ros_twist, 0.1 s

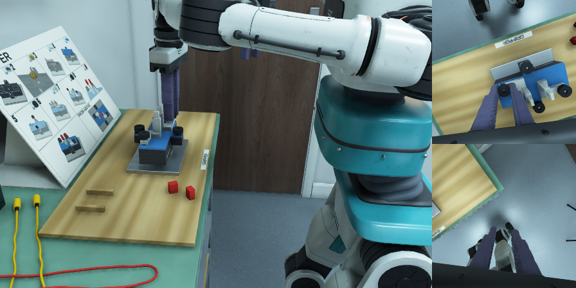R 301 -301 209, 0 0 -100, -66 -75 0, 31. L 480 -86 106, 0 0 -100, 14 99 0, 24. Base. Camera 278 780 469, 9 -89 -45, -99 -11 3

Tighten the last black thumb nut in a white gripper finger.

right_twist: {linear: {x: 0.000, y: 0.000, z: 0.000}, angular: {x: 0.00, y: 0.00, z: 0.00}}
right_gripper: {position: 0.031}
left_twist: {linear: {x: 0.000, y: 0.000, z: 0.000}, angular: {x: 0.02, y: 0.00, z: -2.15}}
left_gripper: {position: 0.000}
cmd_vel: {linear: {x: 0.000, y: 0.000}, angular: {z: 0.00}}
